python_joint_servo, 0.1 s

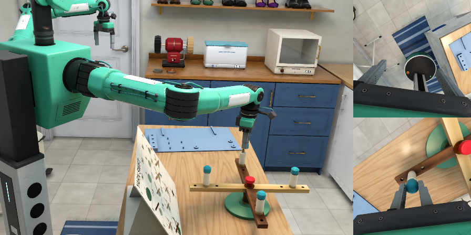R joints 72 92 -79 86 -88 83 -114, 427 -700 187, 0 0 -100, -95 -30 0, 26. L joints 121 43 -102 96 -67 98 -129, 568 251 431, 0 0 -100, 0 -100 0, 110. Torso joints 727. Base. Camera -814 -1265 818, 75 55 -37, 60 -80 4
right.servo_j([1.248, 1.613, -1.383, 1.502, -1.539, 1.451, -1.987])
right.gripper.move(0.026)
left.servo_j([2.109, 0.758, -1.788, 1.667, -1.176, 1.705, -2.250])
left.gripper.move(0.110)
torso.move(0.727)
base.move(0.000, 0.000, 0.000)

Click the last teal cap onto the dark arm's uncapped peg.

right.servo_j([1.240, 1.617, -1.389, 1.519, -1.538, 1.436, -1.972])
right.gripper.move(0.000)
